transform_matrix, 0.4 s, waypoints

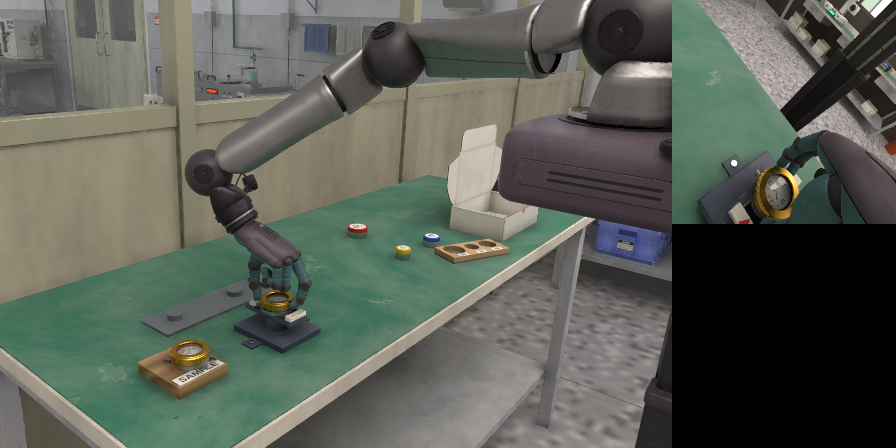R 522 118 869, 0 0 -100, -92 -38 0, 54, tips 15 12 125, 24 82 126, 7 80 126, -10 40 66, -21 39 59. Base. Camera -116 792 1303, 58 -75 -31, -78 -62 4
matrix: 0.383 -0.924 0.002 0.522 -0.924 -0.384 -0.005 0.118 0.005 0.000 -1.000 0.869; gripper: 0.054; thumb: 0.015 0.012 0.125; index: 0.024 0.082 0.126; middle: 0.007 0.080 0.126; ring: -0.010 0.040 0.066; little: -0.021 0.039 0.059
base: 0.000 0.000 0.000

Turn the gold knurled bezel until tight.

matrix: -0.586 -0.810 0.002 0.522 -0.810 0.586 -0.004 0.118 0.003 -0.004 -1.000 0.869; gripper: 0.038; thumb: 0.015 0.017 0.124; index: 0.024 0.079 0.125; middle: 0.007 0.076 0.125
